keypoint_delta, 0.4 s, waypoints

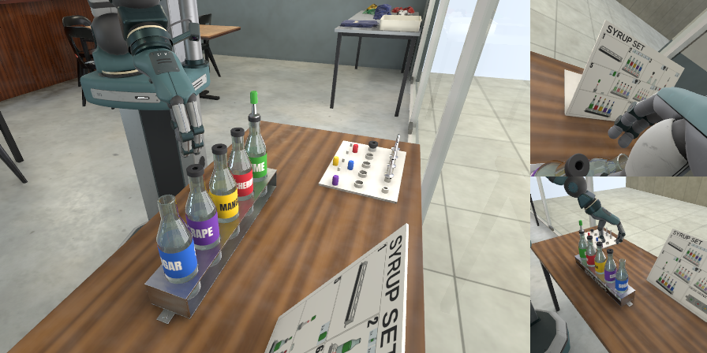R -131 226 464, 0 100 0, 48 0 -88, 42, tips 15 18 124, 24 75 125, 6 75 125. Base. Camera 506, 0 54 84, 100 1 0

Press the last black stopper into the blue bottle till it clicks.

R500501499502499496497499504t500500500i500500500m500500500 B434500500
